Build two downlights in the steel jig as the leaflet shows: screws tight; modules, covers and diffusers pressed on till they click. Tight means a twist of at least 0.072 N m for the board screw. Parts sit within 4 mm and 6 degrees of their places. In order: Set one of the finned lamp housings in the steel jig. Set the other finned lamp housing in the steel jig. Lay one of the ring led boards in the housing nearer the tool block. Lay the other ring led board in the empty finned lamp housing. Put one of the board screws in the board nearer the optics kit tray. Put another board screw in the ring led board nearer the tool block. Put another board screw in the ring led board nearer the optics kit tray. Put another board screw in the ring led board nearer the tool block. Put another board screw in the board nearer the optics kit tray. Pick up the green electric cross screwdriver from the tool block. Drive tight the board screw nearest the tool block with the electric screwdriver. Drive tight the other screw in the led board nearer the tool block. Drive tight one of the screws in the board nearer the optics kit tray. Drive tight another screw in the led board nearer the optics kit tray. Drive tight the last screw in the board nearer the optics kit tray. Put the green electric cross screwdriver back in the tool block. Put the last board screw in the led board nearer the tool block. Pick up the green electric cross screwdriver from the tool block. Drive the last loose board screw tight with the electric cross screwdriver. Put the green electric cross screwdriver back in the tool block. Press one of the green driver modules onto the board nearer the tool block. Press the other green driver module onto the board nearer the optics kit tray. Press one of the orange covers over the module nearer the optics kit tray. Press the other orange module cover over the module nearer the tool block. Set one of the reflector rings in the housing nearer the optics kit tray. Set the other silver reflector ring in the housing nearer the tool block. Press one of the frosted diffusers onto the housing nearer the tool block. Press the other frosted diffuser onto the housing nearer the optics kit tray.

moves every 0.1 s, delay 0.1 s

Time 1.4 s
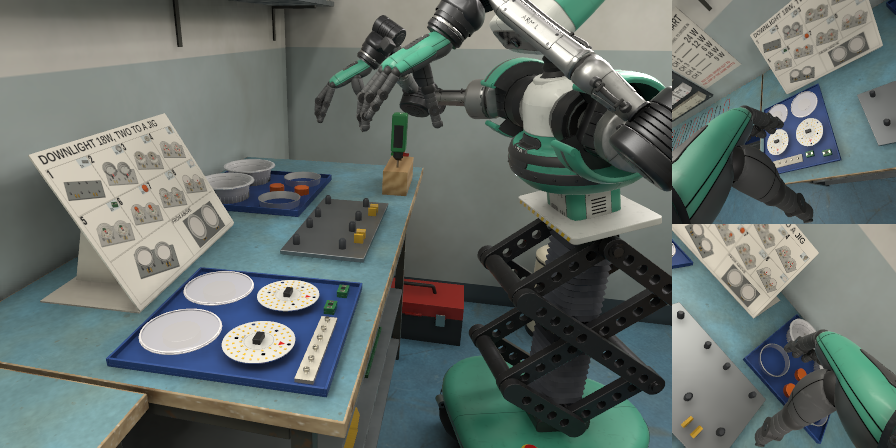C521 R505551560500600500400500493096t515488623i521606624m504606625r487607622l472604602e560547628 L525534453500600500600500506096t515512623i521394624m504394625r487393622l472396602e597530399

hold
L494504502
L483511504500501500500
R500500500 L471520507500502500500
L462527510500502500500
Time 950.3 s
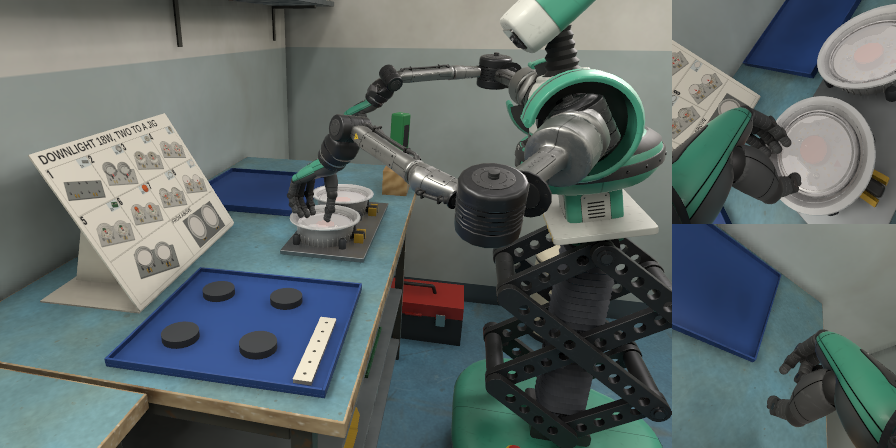C521 R513582633499600500409499541018t515523624i515570626m506544575r490540566l479539559e618530647 L489591506500600500572500431034t515478624i521428625m504429626r487428622l472426609e553558419

hold
L501487498t500505500i500495500m500494500r500494500l500495500
L501473495t500511500i500489500m500489500r500488500l500489500
L500467486t500516500i500484500m500484500r500485500l500484499
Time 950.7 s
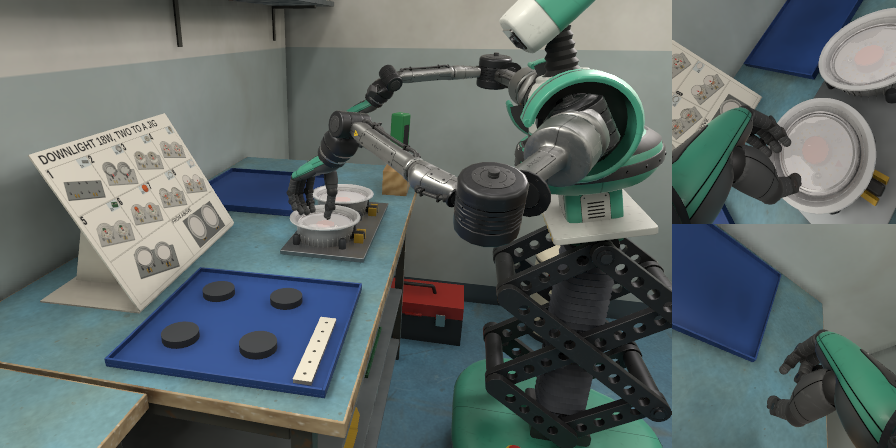C521 R513583633500600500409499541018t515523624i515570626m506544575r490540566l479539559e618530647 L490588505500600500572500430039t515480624i521426625m504426626r488426622l472424610e553557419

L499470476t500518500i500482500m500482500r500483500l500484497
L499472469t500519500i500482500m500482500r500482500l500486496
L499473467t500518499i500483499m500482500r500481500l500486494
L500474467t500514498i500488498m500487499r500489500l500490495
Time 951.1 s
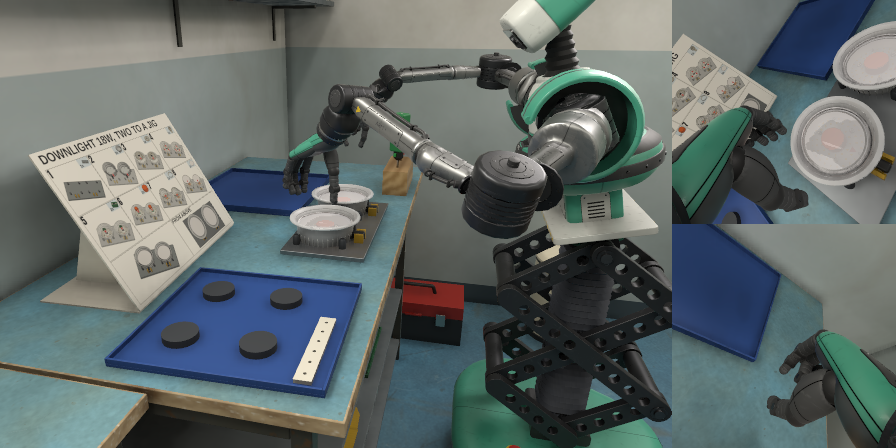C521 R513582633500600500409499541018t515523624i515570626m506544575r490540566l479539559e618530647 L489575495500600500572500430083t515502625i521404626m504404626r488404622l472404606e556552415

L500475468r500492500
L500478471
L499480475
L499484480i500499500
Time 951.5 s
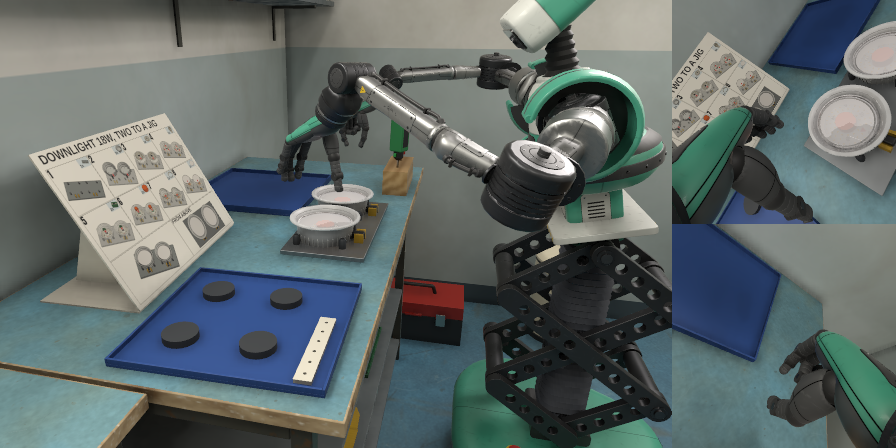C521 R513582633499600500409499541018t515523624i515570626m506544575r490540566l479539559e618530647 L489566482500600500572501430096t515512623i521395624m504394625r488393622l473398604e561548409

L500487483
L500492490
hold
hold
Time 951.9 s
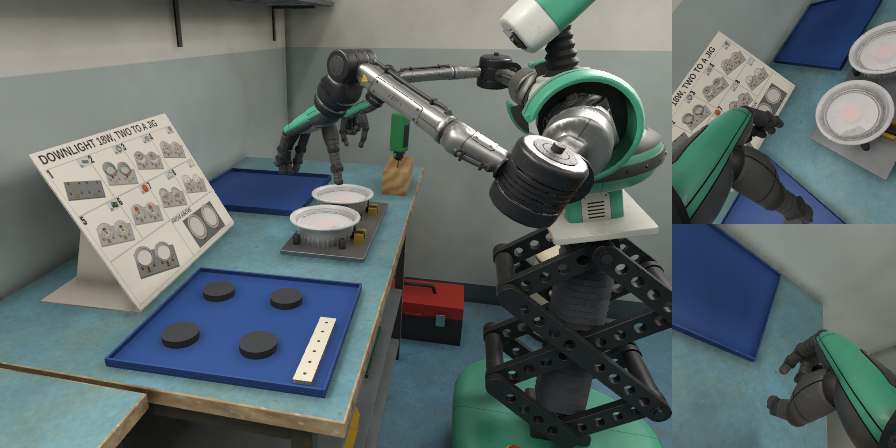C521 R513582633499600500409499541018t515523624i515570626m506544575r490540566l479539559e618530647 L489561476500600500572500430096t515512623i521394624m504394625r488393622l473398604e564546407

hold
hold
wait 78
R500487500t500499500i499501500
R501473500t500493500i499507500
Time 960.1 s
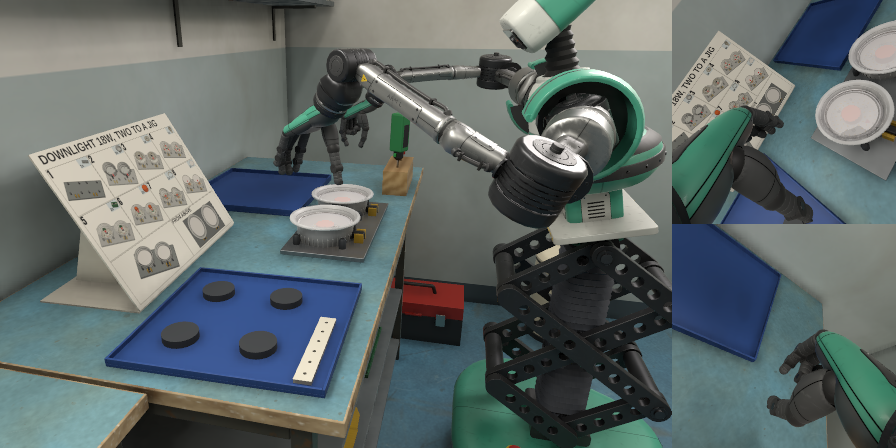C521 R513582633500600500409500541018t515523624i515570626m506544575r490540566l479539559e618530647 L489561477500600500572500430096t515512623i521394624m504394625r488393622l472397603e563546408

R501459500t500488500i500513500
R501452499t500484500i500516500
R502447498500498500500
R504449497500496500500e500486497
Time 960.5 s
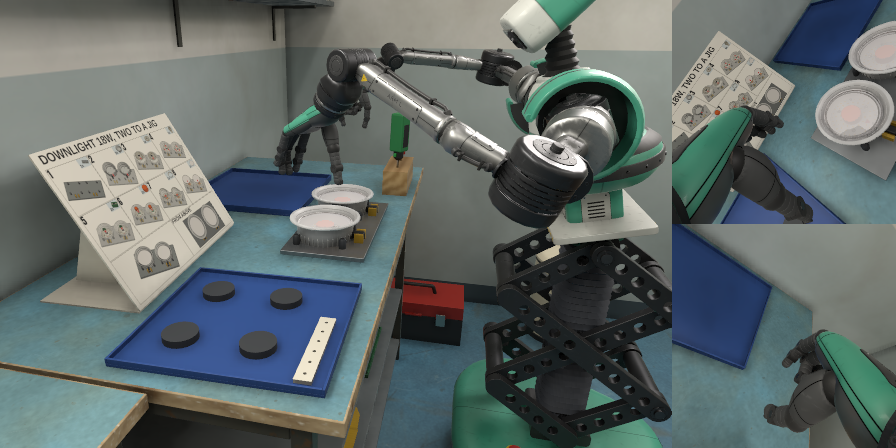C521 R513565633499600501409499540038t515510625i515584626m506544575r490540566l479539559e618527646 L489561477500600500572500431096t515512623i521394624m504394625r488393622l472397603e563546408

R509464494500490500500e507490499
R514480490500484500500 L501499500
R516492488500481499500
R516495488500481500500
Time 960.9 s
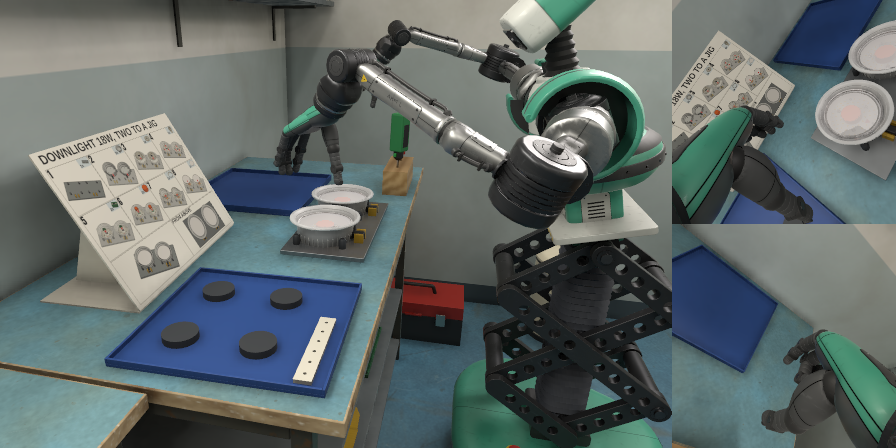C521 R518552630499600501403499525044t515506624i515587626m506544575r490540566l479539559e621524646 L489561477500600500572500430096t515512623i521394624m504394625r488393622l472397603e563546408

R516497488500481500500
R516497488500481500500
R516497488500481499500
R516497488500481499500
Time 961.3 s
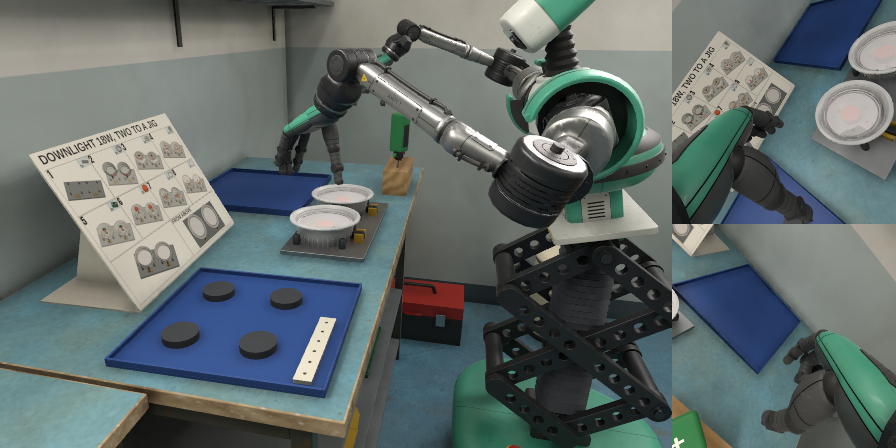C521 R524550625499600501400499497044t515506624i515587626m506544575r490540566l479539559e626527647 L489561477500600500572500430096t515512623i521394624m504394625r488393622l472397603e564546407

R516497488499481499500
R516497489499481500500
R516496488500481500500
R516496488500481500500
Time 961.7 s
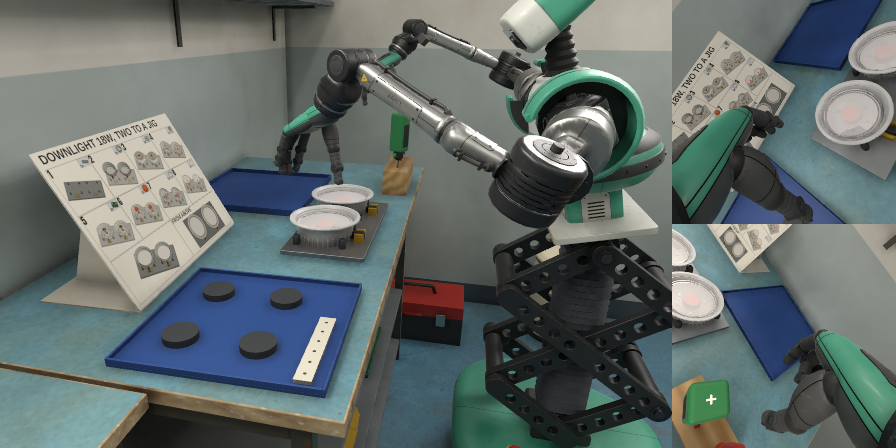C521 R531549620499600501405499470044t515506624i515587626m506544575r490540566l479539559e630529648 L489561477500600500572500430096t515512623i521394624m504394625r488393622l472397603e564546407

R516496487500481499500
R516497488500482499500
R516496488499482500500
R516496488499481500500
